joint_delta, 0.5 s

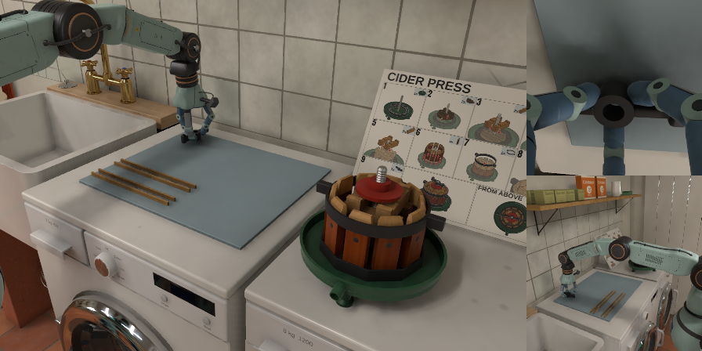R joints -4 70 36 -1 62 -143, 726 55 33, 12 1 -99, -84 54 -10, 27, tips 0 -21 145, 19 10 146, -19 11 146. Torso joints 313. Base. Camera -165 -763 523, 74 49 -46, 55 -83 1

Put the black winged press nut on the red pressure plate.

R543361685502456520485t500506497i488496494m512493495 B500500500
